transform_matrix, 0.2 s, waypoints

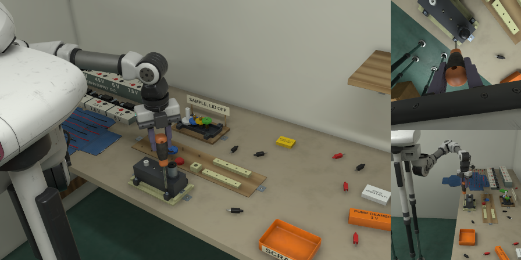R 568 -80 209, -1 0 -100, 73 -68 0, 31. Camera -229 -677 892, 72 44 -55, 49 -87 -6
matrix: 0.679 0.734 -0.007 0.568 0.734 -0.679 -0.001 -0.080 -0.006 -0.004 -1.000 0.209; gripper: 0.031

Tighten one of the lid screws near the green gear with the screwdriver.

matrix: 0.204 0.979 -0.005 0.570 0.979 -0.204 -0.005 -0.082 -0.006 -0.004 -1.000 0.209; gripper: 0.022
